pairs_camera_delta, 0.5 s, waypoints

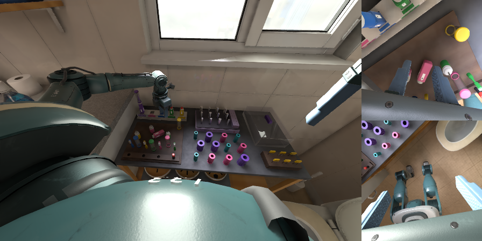R 267 17 172, 0 69 73, 85 39 -36, 110. L -97 -42 689, 0 68 74, 63 57 -53, 37. Base. Head 32 47. Camera 605, 0 -68 -73

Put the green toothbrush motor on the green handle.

R: position x=+0 y=+0 z=+0 | L: position x=+16 y=+49 z=-28 rotation rx=-0.2 ry=-26.6 rz=-28.8 | base forward=+0 left=+0 turn_left=+0.0
